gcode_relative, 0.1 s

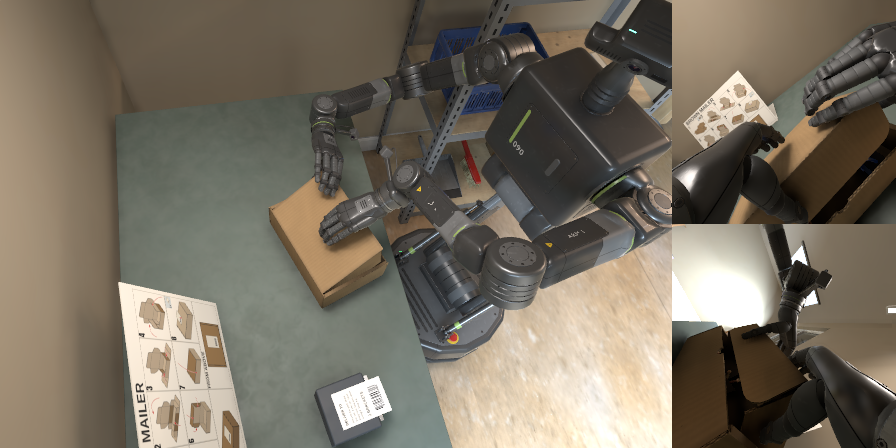R 465 -224 944, 61 61 -50, -9 68 72, 91, tips 15 -7 124, 21 99 126, 4 99 125, -13 100 122, -27 96 106. L 466 -105 943, 16 -2 -99, -97 17 -16, 95, tips 14 11 123, 21 -99 125, 4 -99 126, -13 -100 121, -28 -99 105. Base. Camera 802 310 1960, -28 -37 -88, -89 45 9

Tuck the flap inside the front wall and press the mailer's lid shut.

T1 G91 G1 X0.0 Y0.0 Z0.0 A0.0 B0.0 C0.0 S89.6
T2 G91 G1 X0.0 Y0.0 Z0.0 A0.0 B0.0 C0.0 S79.0
T2 M100 (thumb) 0.8 -1.5 0.4
